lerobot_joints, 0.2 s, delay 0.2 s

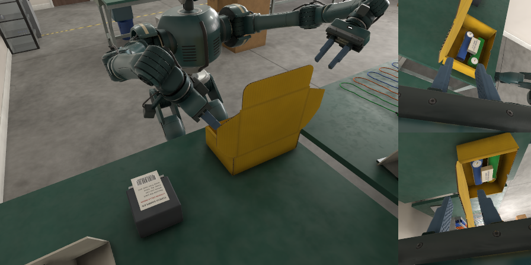R joints 106 32 -82 38 -60 103 -72, 597 -250 1047, 1 56 -83, -100 3 0, 42. L joints 103 38 -79 57 134 -89 -50, 575 175 1079, 3 -77 -63, -98 -15 14, 37. Torso joints 265. Base. Camera 1053 -516 1441, -69 35 -64, 49 87 -5
{"right_j1.pos": 105.5, "right_j2.pos": 32.1, "right_j3.pos": -81.9, "right_j4.pos": 38.0, "right_j5.pos": -59.9, "right_j6.pos": 102.8, "right_j7.pos": -72.0, "right_grip.pos": 38, "left_j1.pos": 102.8, "left_j2.pos": 38.4, "left_j3.pos": -78.7, "left_j4.pos": 56.6, "left_j5.pos": 134.1, "left_j6.pos": -88.7, "left_j7.pos": -49.8, "left_grip.pos": 34, "t1.pos": 265.5, "forward.pos": 0.0, "left.pos": 0.0, "turn_left.pos": 0.0}

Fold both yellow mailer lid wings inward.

{"right_j1.pos": 105.8, "right_j2.pos": 30.0, "right_j3.pos": -81.9, "right_j4.pos": 34.1, "right_j5.pos": -60.0, "right_j6.pos": 103.1, "right_j7.pos": -72.6, "right_grip.pos": 38, "left_j1.pos": 100.1, "left_j2.pos": 20.5, "left_j3.pos": -68.8, "left_j4.pos": 27.7, "left_j5.pos": 141.0, "left_j6.pos": -93.9, "left_j7.pos": -70.0, "left_grip.pos": 34, "t1.pos": 265.4, "forward.pos": 0.0, "left.pos": 0.0, "turn_left.pos": 0.0}
